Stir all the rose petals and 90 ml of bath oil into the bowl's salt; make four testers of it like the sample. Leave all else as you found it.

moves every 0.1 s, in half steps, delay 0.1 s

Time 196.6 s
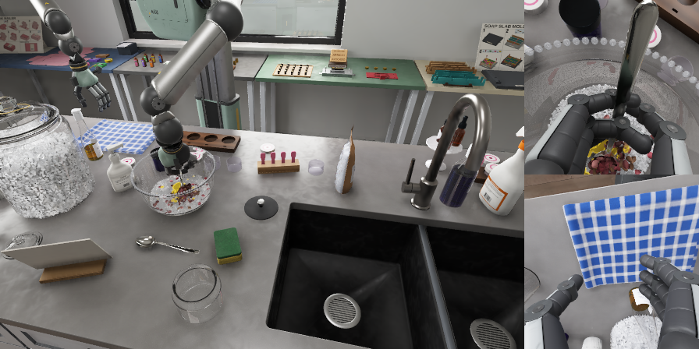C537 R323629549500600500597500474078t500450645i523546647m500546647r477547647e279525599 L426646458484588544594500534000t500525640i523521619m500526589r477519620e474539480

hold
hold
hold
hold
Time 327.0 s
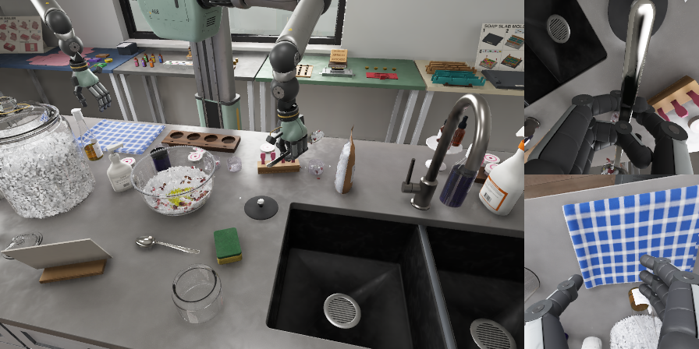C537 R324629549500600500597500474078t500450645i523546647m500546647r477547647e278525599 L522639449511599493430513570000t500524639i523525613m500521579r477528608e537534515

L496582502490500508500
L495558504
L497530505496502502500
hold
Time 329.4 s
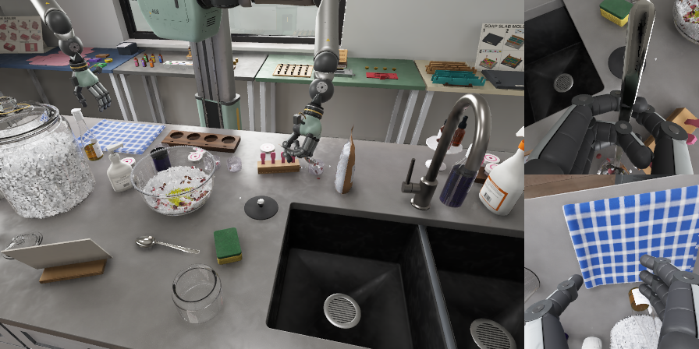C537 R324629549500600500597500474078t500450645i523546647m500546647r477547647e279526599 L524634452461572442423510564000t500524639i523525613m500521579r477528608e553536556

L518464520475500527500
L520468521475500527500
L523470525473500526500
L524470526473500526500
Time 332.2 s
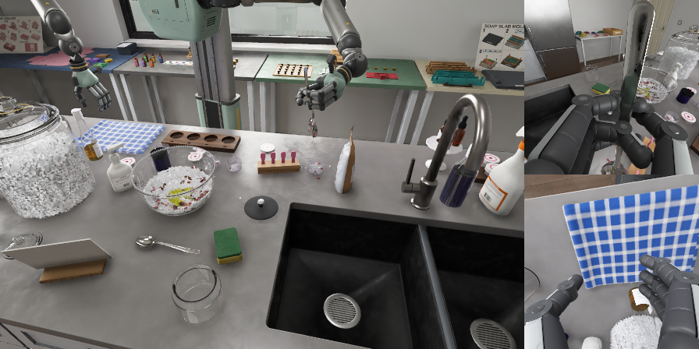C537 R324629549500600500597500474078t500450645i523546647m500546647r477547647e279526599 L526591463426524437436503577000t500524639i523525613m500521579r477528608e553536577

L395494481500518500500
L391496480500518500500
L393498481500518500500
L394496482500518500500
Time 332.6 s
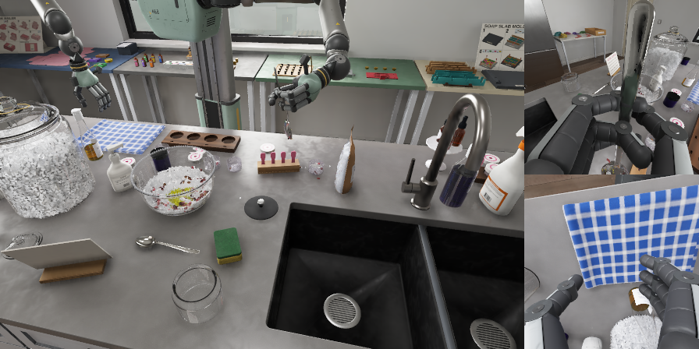C537 R324629549500600500597500474078t500450645i523546647m500546647r477547647e279526599 L503590457418524448447503585000t500524639i523525613m500521579r477528608e554536568

L397496482500516500500
L394496482500516500500
L394496482499518497500
L395496481499518497500
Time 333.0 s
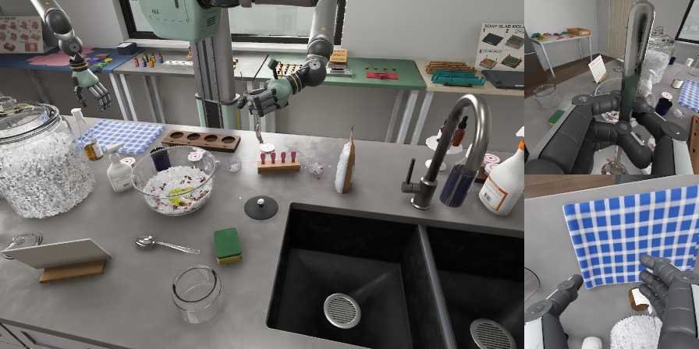C537 R324629549500600500597500474078t500450645i523546647m500546647r477547647e279526599 L480590452412525459459503591000t500524639i523525613m500521579r477528608e553537554

L393496481500518500500
L394496482500516500500
L394496482500516500500
L394496482500518500500
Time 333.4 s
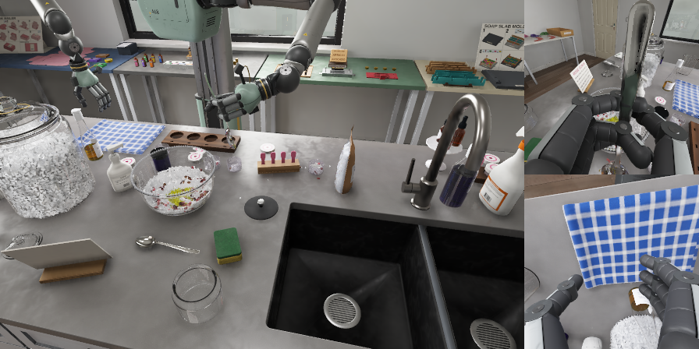C537 R324629549500600500597500474078t500450645i523546647m500546647r477547647e279526599 L456590447407525471471503596000t500524639i523525613m500521579r477528608e548537536

L393494481500518500500
L394498482500518500500
L400514488498516499500
L405532493498516499500
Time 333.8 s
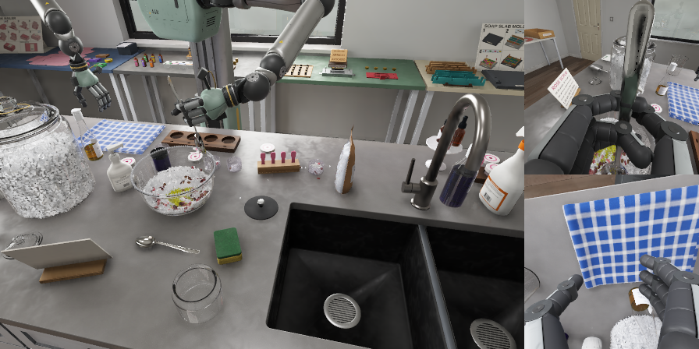C537 R324629549500600500597500474078t500450645i523546647m500546647r477547647e279526599 L433591443404525485485504599000t500524639i523525613m500521579r477528608e538535516

L412548500501514498500
L415560506501514498500e427532430
L417566507500514500500e424540435
L420570506500514500500e422548443
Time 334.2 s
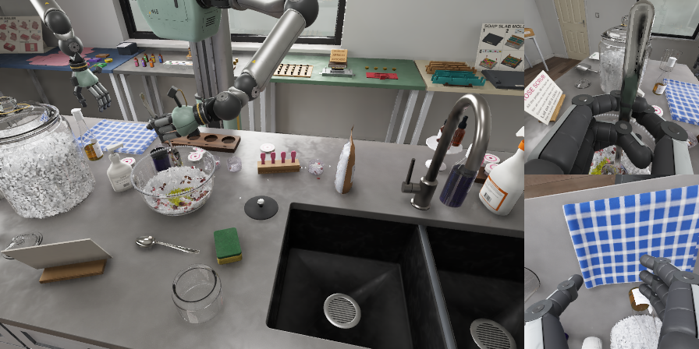C537 R324629549500600500597500474078t500450645i523546647m500546647r477547647e279525599 L414604443403525496497503600000t500524639i523525613m500521579r477528608e522541500

L428566504500512500500
L442568508501510498500
L466568506498506496500
L488566505497500494500
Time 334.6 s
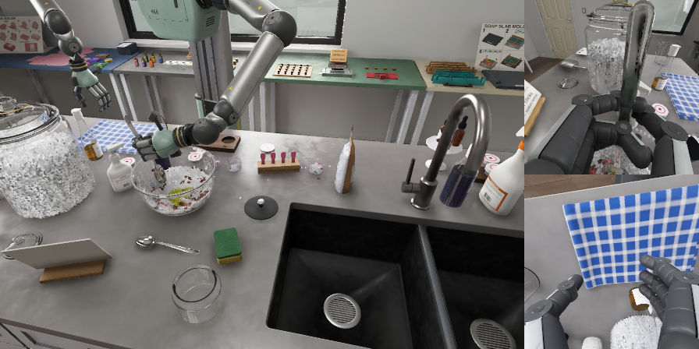C537 R323629549500600500597500474078t500450645i523546647m500546647r477547647e278525599 L401620443404527504505503600000t500524639i523525613m500521579r477528608e508551492

L510552503497498482500
L522536501496500472500
L525526501492500465500e505470496
L523526504492500463500e501468494
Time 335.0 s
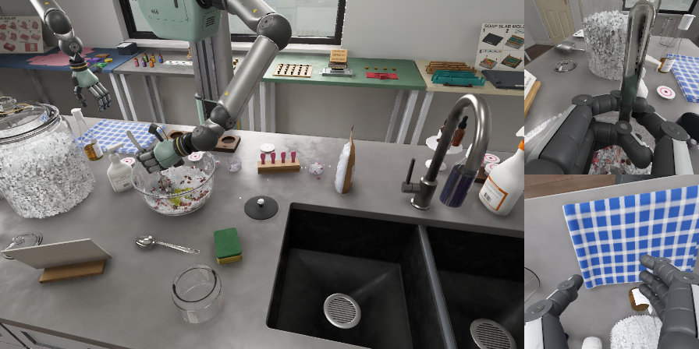C537 R324629549500600500597500474078t500450645i523546647m500546647r477547647e278525599 L405630443410544502505506600000t500524639i523525613m500521579r477528608e508549491

L520526505493502464500e489464487
L517528503493502461500e481468484
L516530500493500461500e479480485
L516530500493500464500e474486485
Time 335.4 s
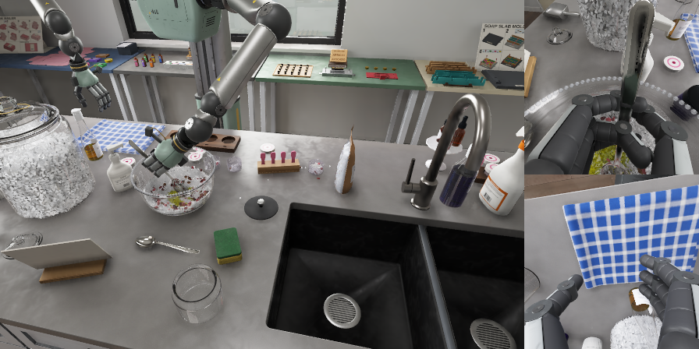C537 R323629549500600500597500474078t500450645i523546647m500546647r477547647e278525599 L408637443425566500507509599000t500524639i523525613m500521579r477528608e505543489

L521532500493500464500
L522526499492502463500
L523520497493502461500e463492483
L522512499493500461500
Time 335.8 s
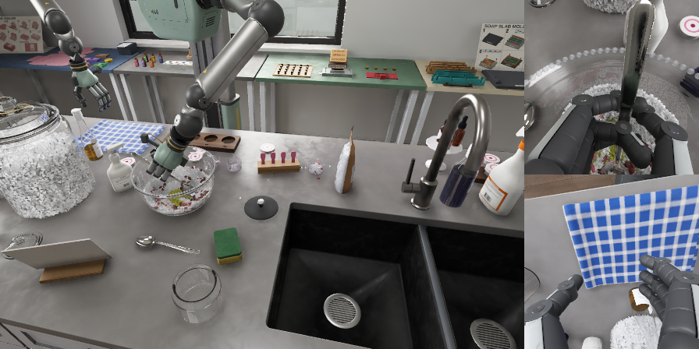C537 R324629549500600500597500474078t500450645i523546647m500546647r477547647e278525599 L413644442446584496511511599000t500524639i523525613m500521579r477528608e500540486

L519500499492500463500
L514488499493500464500
L512476500494500462500
L504466500493500461500
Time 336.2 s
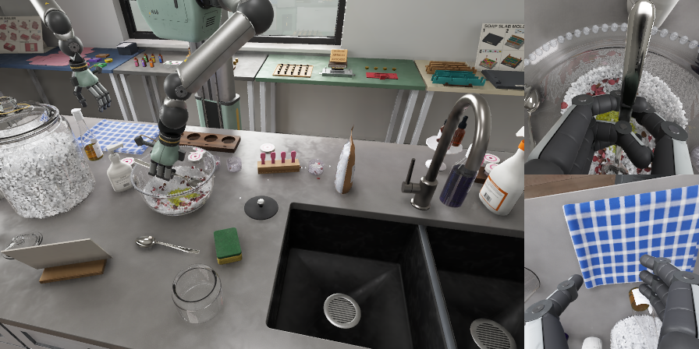C537 R324629549500600500597500474078t500450645i523546647m500546647r477547647e278525599 L417643442471595492514512598000t500524639i523525613m500521579r477528608e491535483

L490454501492500463500e428474481
L478444506492500465500
L470430515494502471500
L475424527495506476500
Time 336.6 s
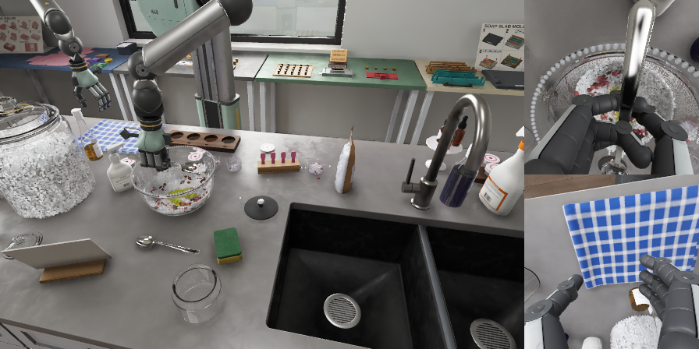C537 R323629549500600500597500474078t500450645i523546647m500546647r477547647e278525599 L414632442495599487518514598000t500524639i523525613m500521579r477528608e477527480

L504446556497512482500
L537474584497516489500
L553492596500518496500e549490508
L555496597501520498500e554488511
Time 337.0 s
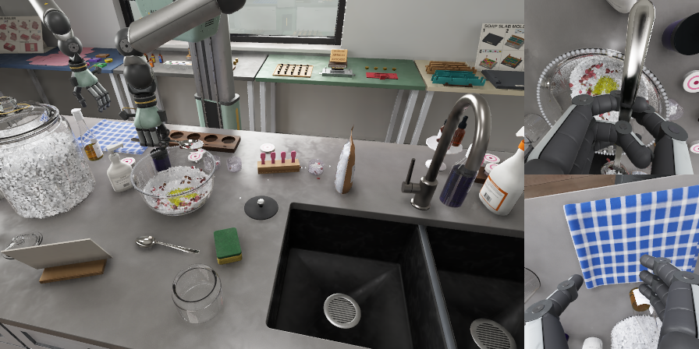C537 R323629550500600500597500474078t500450645i523546647m500546647r477547647e278525599 L419624458502599485529514595000t500524639i523525613m500521579r477528608e482522481

L552498598500520500500e553494512
L549500598500518500500
L549498598503518499500
L550502596503518499500
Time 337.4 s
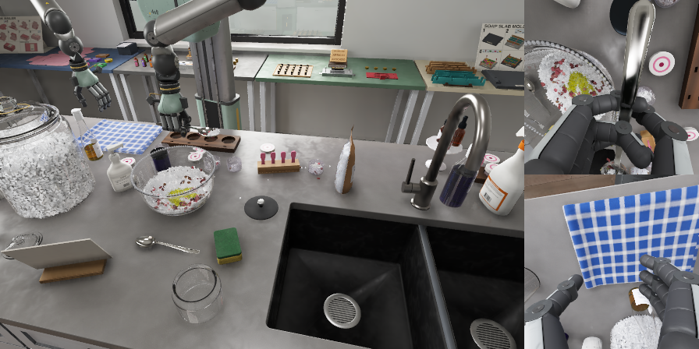C537 R323629549500600500597500474078t500450645i523546647m500546647r477547647e279526599 L430625480500599485543514589000t500524639i523525613m500521579r477528608e494522484

L550516592501518498500e538514511
L548536584502516501500e527524509
L529564554504510505500e525544505
L511590525507504508500e531570511
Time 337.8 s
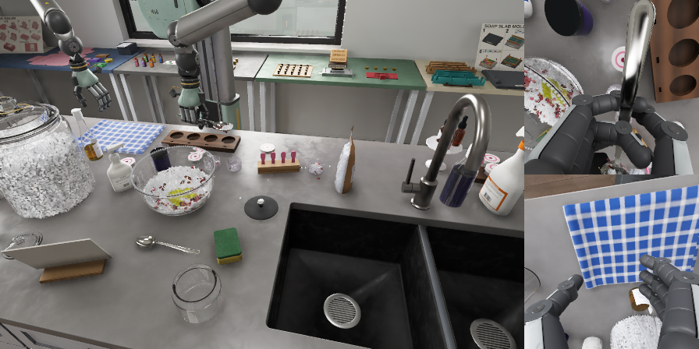C537 R323629550500600500597500474078t500450645i523546647m500546647r477547647e279525599 L438633497497599486552513584000t500524639i523525613m500521579r477528608e502528487

L502594508508502510500e529570514
L501582503507500508500
L499554502503500506500
L501528503502500504500
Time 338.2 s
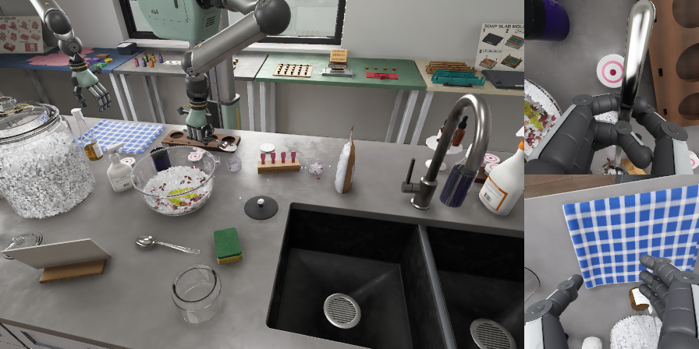C537 R324629549500600500597500474078t500450645i523546647m500546647r477547647e278525599 L439651497491599491552513584000t500524639i523525613m500521579r477528608e506540489

L501510503501500503500
hold
hold
hold
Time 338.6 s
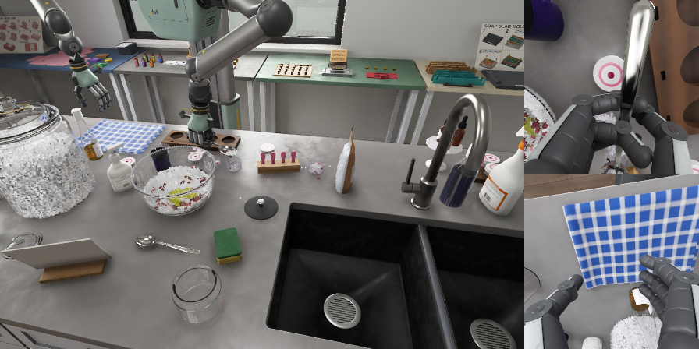C537 R323629550500600500597500474078t500450645i523546647m500546647r477547647e278525599 L439652497490599491552513584000t500524639i523525613m500521579r477528608e507541490

hold
hold
hold
hold
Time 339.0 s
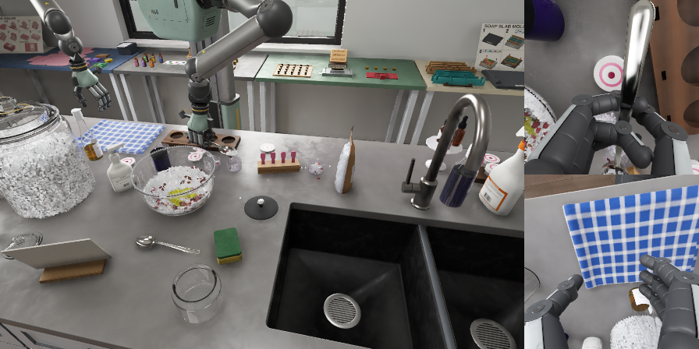C537 R323629549500600500597500474078t500450645i523546647m500546647r477547647e279525599 L439652497490599491552513584000t500524639i523525613m500521579r477528608e507541490

L502498501
hold
hold
L501498503
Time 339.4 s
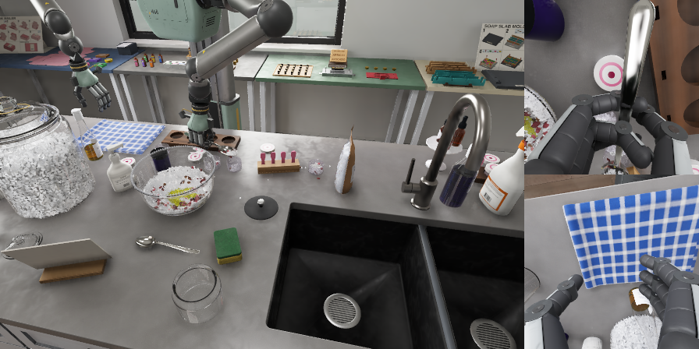C537 R323629549500600500597500474078t500450645i523546647m500546647r477547647e279525599 L439652497490599491552513584000t500524639i523525613m500521579r477528608e507541490

hold
hold
L501496503501500503500
L500494504503500506500
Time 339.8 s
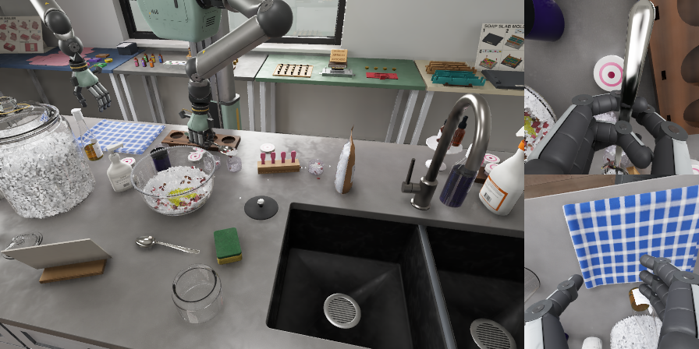C537 R323629549500600500597500474078t500450645i523546647m500546647r477547647e279525599 L439652497489599491552513584000t500524639i523525613m500521579r477528608e508541490

L500488507511500513500
L499482509516500521500
L501476505517500526500
L504472505520500530500
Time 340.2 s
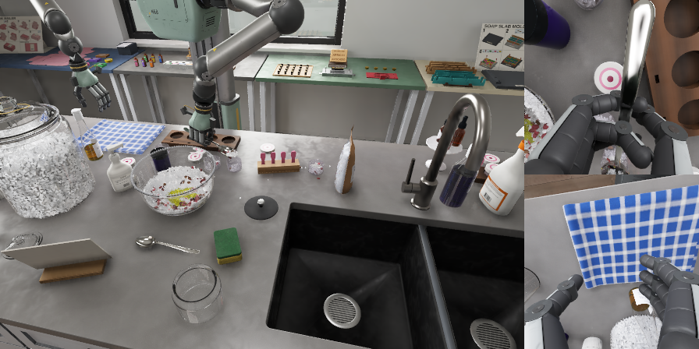C537 R323629549500600500597500474078t500450645i523546647m500546647r477547647e278525599 L438649498475597501550512586000t500524639i523525613m500521579r477528608e520539498

L504468500520498530500
L506466497520498530500
L509464496520500530500
L512462495520500530500
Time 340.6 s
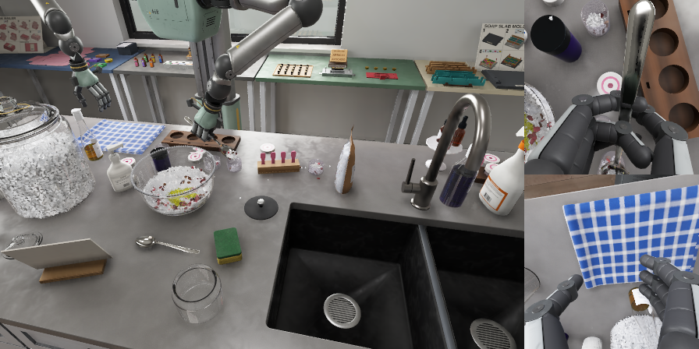C537 R324629549500600500597500474078t500450645i523546647m500546647r477547647e279525599 L439641498453587514547511588000t500524639i523525613m500521579r477528608e532538509

L513460494521500531500
L517462491521500531500
L519466491520500530500
L520468489520500530500
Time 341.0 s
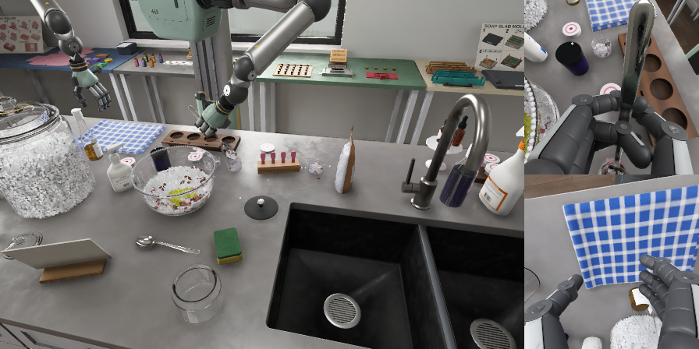C537 R324629549500600500597500474078t500450645i523546647m500546647r477547647e279525599 L443633496434571526545509589000t500524639i523525613m500521579r477528608e538537517

L521468487520498530500
L524468486520498530500
L525470485520500530500
L525474485520500530500
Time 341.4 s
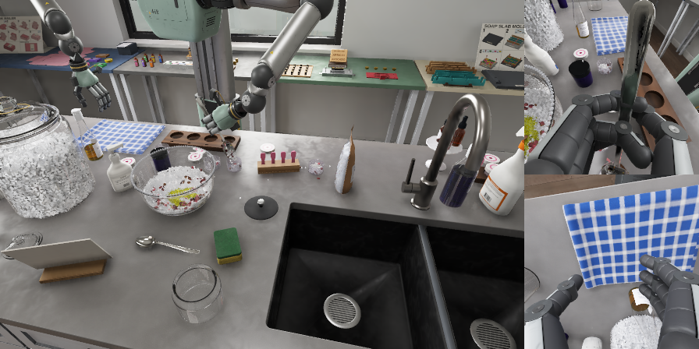C537 R324629549500600500597500474078t500450645i523546647m500546647r477547647e279525599 L448626492420550534543506590000t500524639i523525613m500521579r477528608e539537519

L526478483520500530500
L528480484518500529500
L523484488515500522500
L515490495510500515500
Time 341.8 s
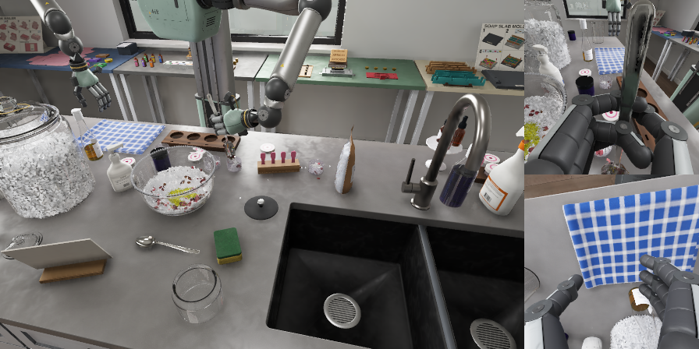C537 R324629549500600500597500474078t500450645i523546647m500546647r477547647e279525599 L454621488412528539542503591000t500524639i523525613m500521579r477528608e537539516

L505494499505500507500
hold
hold
hold
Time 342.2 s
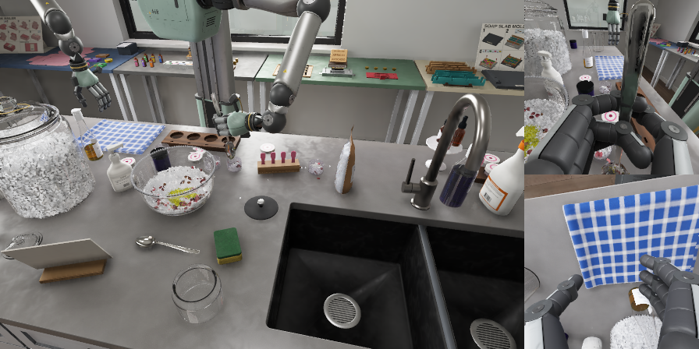C537 R324629549500600500597500474078t500450645i523546647m500546647r477547647e279525599 L455621488412524540542503591000t500524639i523525613m500521579r477528608e537539515

hold
hold
hold
L500488504
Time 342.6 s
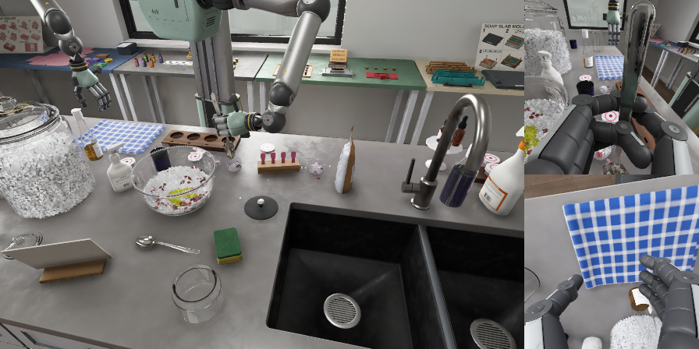C537 R324629549500600500597500474078t500450645i523546647m500546647r477547647e279525599 L455621488412524540542503591000t500524639i523525613m500521579r477528608e537539515

L500476504
L501458503
L501440503500498500500
L498418499500492500500
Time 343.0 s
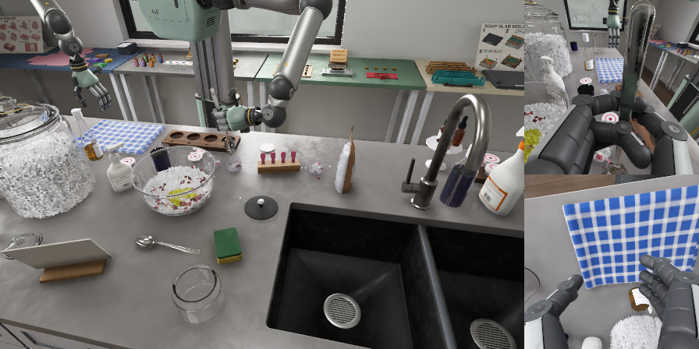C537 R324629549500600500597500474078t500450645i523546647m500546647r477547647e279525599 L455612488411524539541503591000t500524639i523525613m500521579r477528608e540537520

L496404495500486500500
L493402489498480499500
L483416478498478499500
L460448453500476500500e508512514
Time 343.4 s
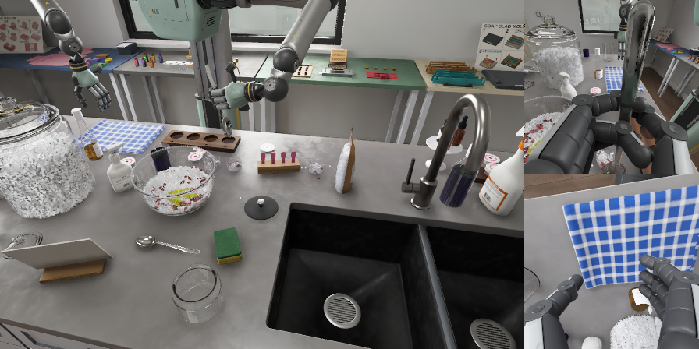C537 R324629550500600500597500474078t500450645i523546647m500546647r477547647e279525599 L453593484407525527528503596000t500524639i523525613m500521579r477528608e547533534

L440480428500474500500
L431494416500472500500
L431498416500470500500
L432496418498470499500
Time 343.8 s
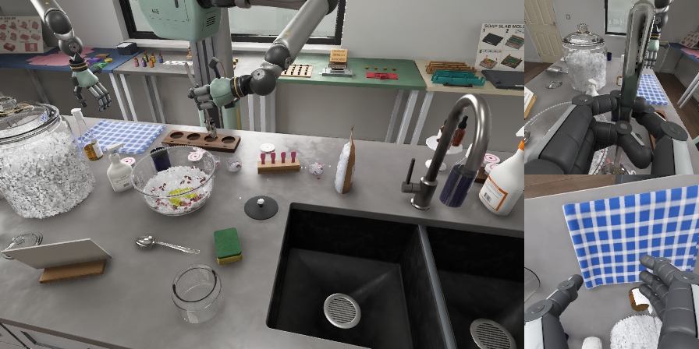C537 R324629549500600500597500474078t500450645i523546647m500546647r477547647e279525599 L439590466403524508509503600000t500524639i523525613m500521579r477528608e544535526

L433498424498472499500
L433512433498474499500
L430530441498476499500
L428552453498480499500
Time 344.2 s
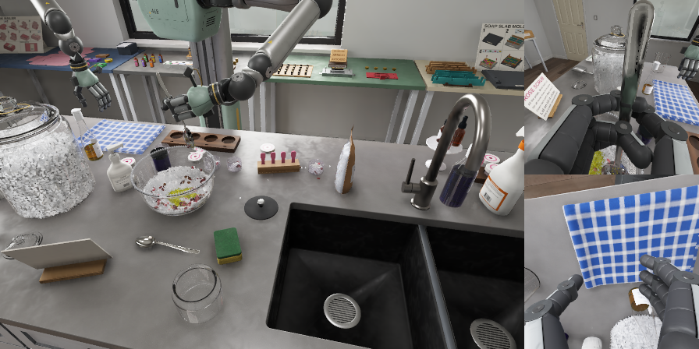C537 R324629550500600500597500474078t500450645i523546647m500546647r477547647e279525599 L425592450404525490490503599000t500524639i523525613m500521579r477528608e536536513

L425570461500484500500
L426576468500488500500
L428576472498488499500
L439576478499490497500
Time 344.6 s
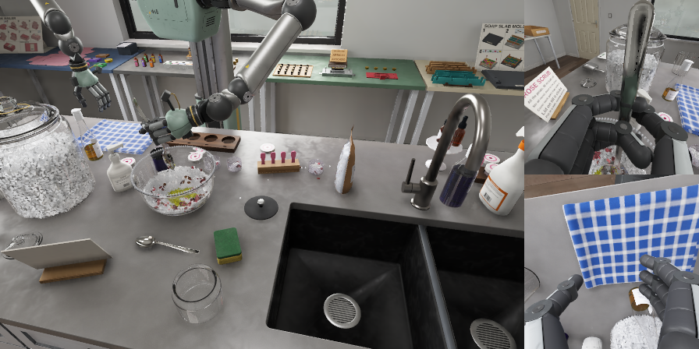C537 R324629549500600500597500474078t500450645i523546647m500546647r477547647e279525599 L409607441405525480481503598000t500524639i523525613m500521579r477528608e521542499

L453576486500492496500e442554468
L471576495500494496500
L491574504500498493500
L510554511499500481500
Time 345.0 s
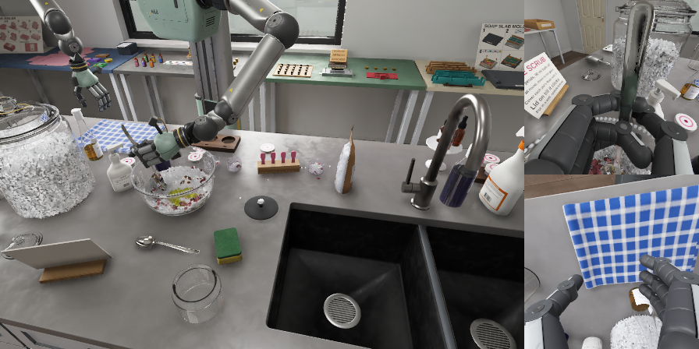C537 R323629549500600500597500474078t500450645i523546647m500546647r477547647e278525599 L402624438407528477477504597000t500524639i523525613m500521579r477528608e511552494

L524536519502500469500
L525524521503500463500
L520524521504500461500
L513526517503500463500
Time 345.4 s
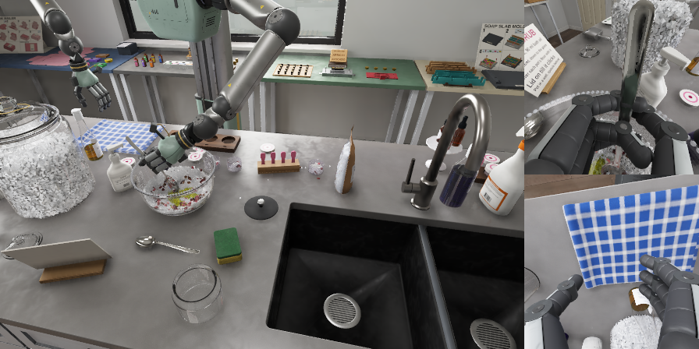C537 R324629550500600500597500474078t500450645i523546647m500546647r477547647e278525599 L406632442417551478478507597000t500524639i523525613m500521579r477528608e513546494

L511530513503502463500e485488489
L507532508504502461500e472488481
L506534506504500461500e456484472
L510530503502500462500e457486475
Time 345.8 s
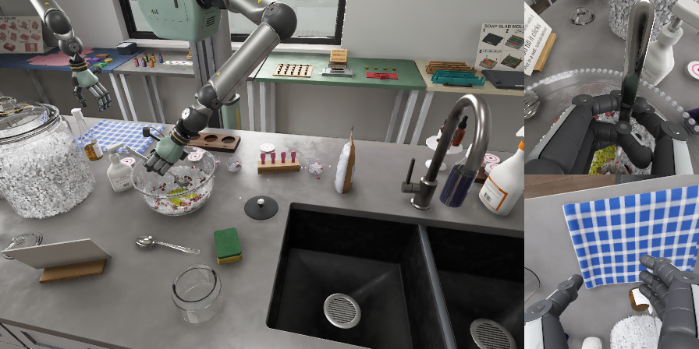C537 R324629549500600500597500474078t500450645i523546647m500546647r477547647e278526599 L408640443435573480481509598000t500524639i523525613m500521579r477528608e508543490

L519524504502500462500e463496481
L525516505503500463500e460496481
L527508504504500461500e457484479
L523496504504500461500e449478477
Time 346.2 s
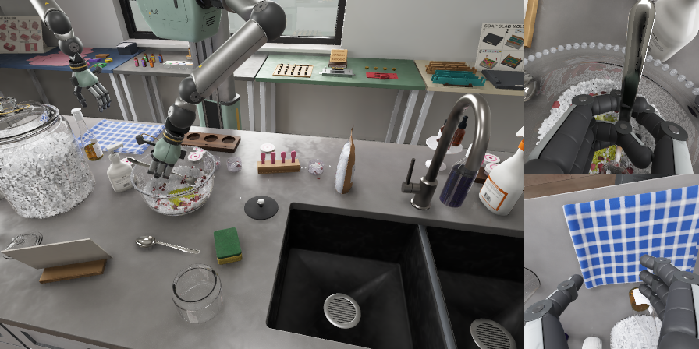C537 R323629549500600500597500474078t500450645i523546647m500546647r477547647e278525599 L413645444454587482483512598000t500524639i523525613m500521579r477528608e503542488

L515484502503500460500e441490477
L507470500502500462500e432484477
L500462500503500463500e417472475
L485446494504500465500
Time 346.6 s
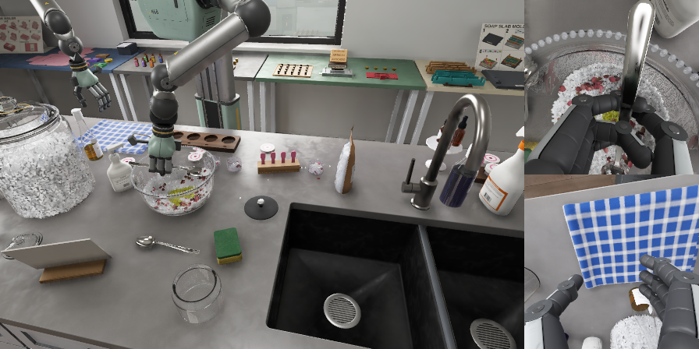C537 R323629549500600500597500474078t500450645i523546647m500546647r477547647e279525599 L416640444484597485487513598000t500524639i523525613m500521579r477528608e488536482

L475434492503500467500
L471426495503504471500
L476426505501510478500e426448496
L492448533500522484500e465456500
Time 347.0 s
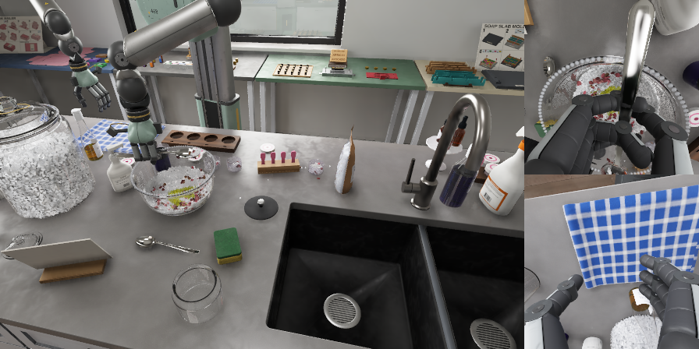C537 R323629549500600500597500474078t500450645i523546647m500546647r477547647e279525599 L411626443503599487494513599000t500524639i523525613m500521579r477528608e471527479

L508472562501532491500e503474502
L516490588500536496500e524488502
L515494601501536498500e529492503
L515498606500536500500e526494503
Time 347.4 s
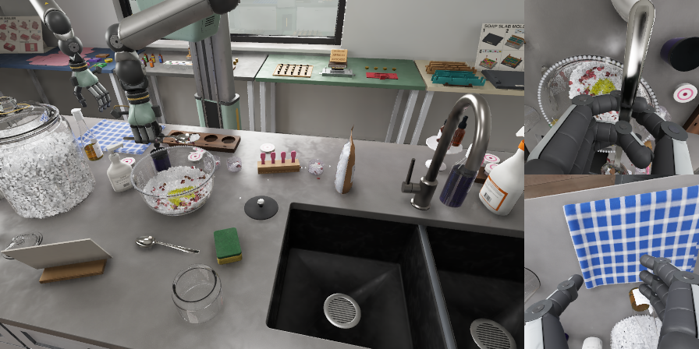C537 R324629550500600500597500474078t500450645i523546647m500546647r477547647e278525599 L413622460504599486520513597000t500524639i523525613m500521579r477528608e475522480

L514498603500536500500e521496503
L517498605503538499500e517498503
L522498605503538499500e512498503
L527500604500536500500e511502502
